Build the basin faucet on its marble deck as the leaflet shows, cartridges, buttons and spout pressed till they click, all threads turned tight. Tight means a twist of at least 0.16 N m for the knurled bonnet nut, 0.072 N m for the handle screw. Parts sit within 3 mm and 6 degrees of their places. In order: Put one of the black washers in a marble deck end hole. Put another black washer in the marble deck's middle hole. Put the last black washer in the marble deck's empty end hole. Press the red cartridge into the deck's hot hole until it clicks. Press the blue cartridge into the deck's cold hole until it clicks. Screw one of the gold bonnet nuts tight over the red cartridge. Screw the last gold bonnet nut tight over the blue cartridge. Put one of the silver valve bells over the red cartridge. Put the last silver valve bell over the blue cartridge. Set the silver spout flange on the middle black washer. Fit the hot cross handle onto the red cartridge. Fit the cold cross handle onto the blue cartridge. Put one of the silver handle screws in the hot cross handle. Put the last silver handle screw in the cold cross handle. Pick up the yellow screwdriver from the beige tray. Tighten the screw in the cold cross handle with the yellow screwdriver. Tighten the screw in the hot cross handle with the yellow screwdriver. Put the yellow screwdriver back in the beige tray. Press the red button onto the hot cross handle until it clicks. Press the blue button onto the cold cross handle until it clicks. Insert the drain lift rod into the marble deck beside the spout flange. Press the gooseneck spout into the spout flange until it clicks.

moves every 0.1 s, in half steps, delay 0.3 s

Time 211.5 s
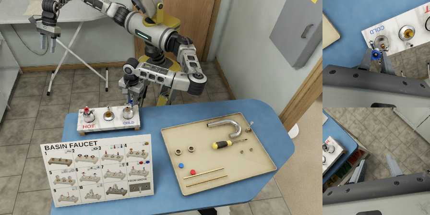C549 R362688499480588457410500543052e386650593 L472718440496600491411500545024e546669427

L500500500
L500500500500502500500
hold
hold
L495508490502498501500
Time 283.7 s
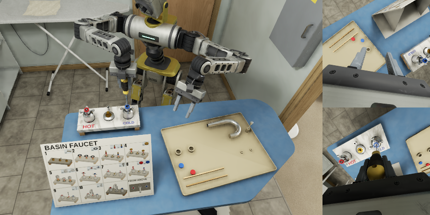C549 R468691440500600500600500493031e418650490 L530688400472588461419500558050e601666460

R497508501500606500500
R497508501502606501500e502482507
R499508502502606501500
R499508502500606500500
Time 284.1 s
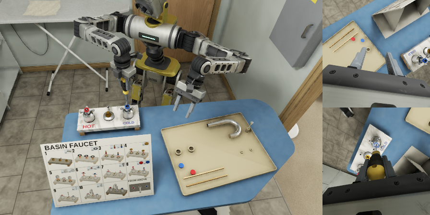C549 R468691440500600500572500431031e418648491 L530687400472588461419500558050e601666460

R499508502500604500500
R499508502500604500500
R500508500502606501500
R502508501502606501500e508480507
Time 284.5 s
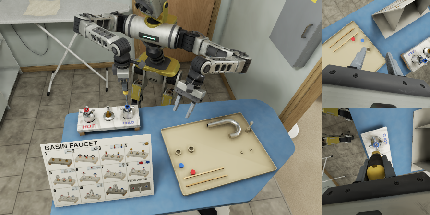C549 R468691440500600500512500401031e418644493 L530687400472588461419500558050e601665460

R501508503500606500500e508478509
R501508503500606500500e508482509
R502508501500604500500e508484507
R502508501502604501500e511482506
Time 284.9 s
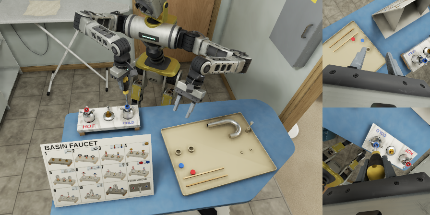C549 R468691441500600500431500427031e419641494 L530687400472588461419500558050e601665460

R503508499500606500500e513480506
R503508499500606500500e515480507
R503508499500606500500e515482507
R501508498500606500500e516482507
